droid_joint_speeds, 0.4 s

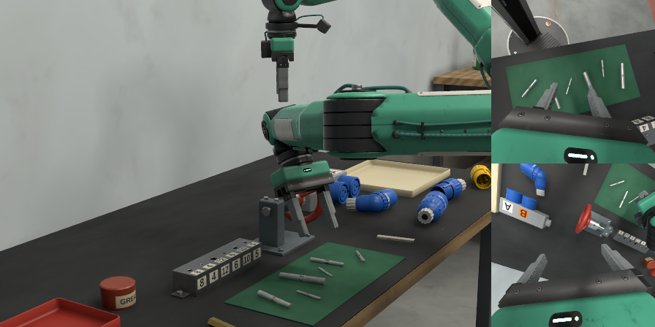R joints -28 128 27 99 122 -80 24, 548 -431 310, 0 0 -100, 0 100 0, 110. L joints 87 -15 -100 63 -77 107 -157, 493 -139 94, -28 41 -87, 83 56 0, 61. Torso joints 582. Camera 610 1302 559, 1 -97 -23, -100 -1 -2

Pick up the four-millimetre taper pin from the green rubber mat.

[0.00, 0.00, 0.00, 0.00, 0.00, 0.00, 0.00, 0.00, -0.11, -0.22, -0.15, -0.26, -0.11, 0.07, -0.33, 0.45, 0.000]
